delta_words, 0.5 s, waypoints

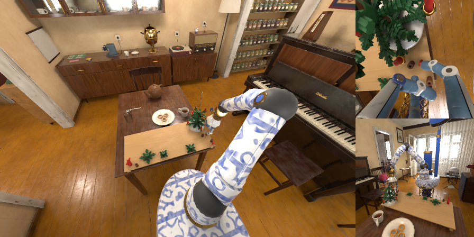R 208 673 523, -21 97 11, 86 24 -46, 34, tips 0 29 102, 20 11 147, -20 12 146. Base. Head -18 47. Camera 778, 0 73 68, 100 0 0

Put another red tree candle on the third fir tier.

R down 43 away 1 tipaway 0 open 1t500500500i500500500m500500500 B500500500
